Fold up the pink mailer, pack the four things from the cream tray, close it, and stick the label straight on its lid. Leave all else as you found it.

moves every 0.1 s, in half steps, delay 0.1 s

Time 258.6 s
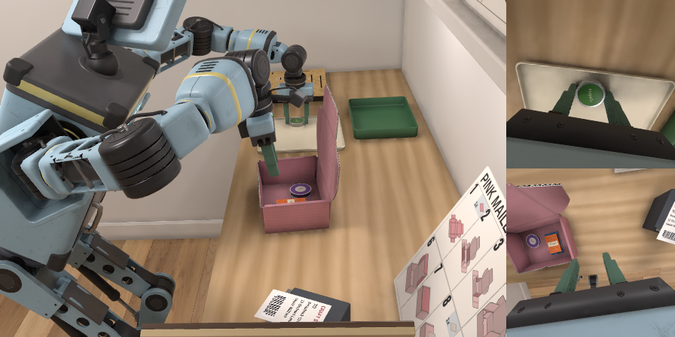C529 R503642496517599500501500400044e453596431 L525692662499600501599501484050e451617676

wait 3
L500466500
L499430497
L498406489500502500500
L493406474500508500500
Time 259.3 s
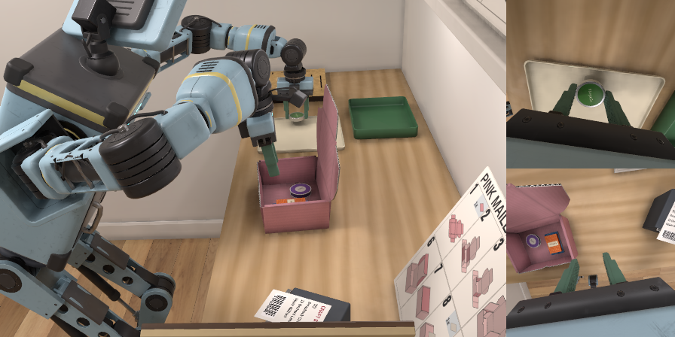C529 R503642496517599500501500400044e453596431 L525685662500600500599500484050e450615676

L486428445500520500500e497468498
L480458417499532502500
L477480401499538502500
L475492397500538500500
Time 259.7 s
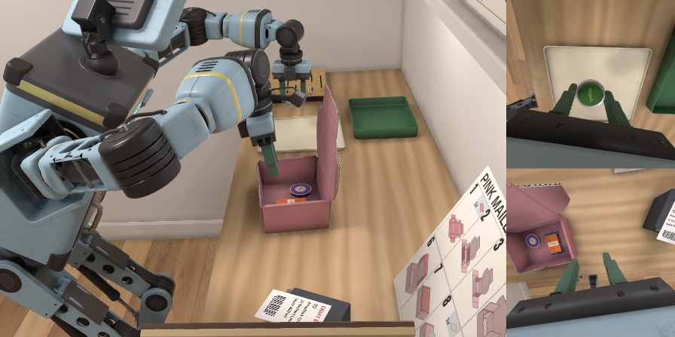C529 R503642496517599500501500400044e453596431 L522669648500600501594500467050e449609676

L473498396500538500500
L473498396499538502500e523486479
L474498394499538502500e531480470
L476496395500538500500
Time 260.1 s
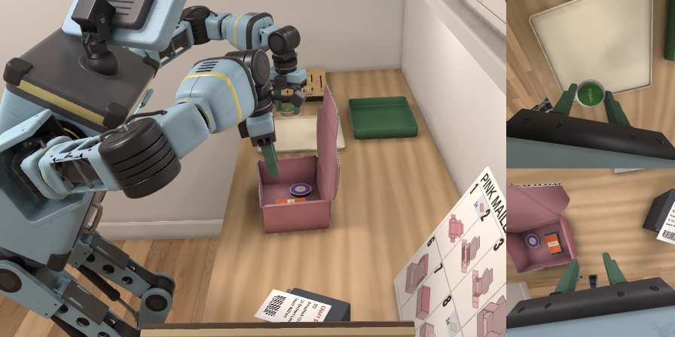C529 R503642496517599500501500400044e453596431 L516668625500600501581501441050e454606671

L476496395500538500500
L477496396499540502500
L481498394499540502500e543484449
L486496395497538501500e545480439
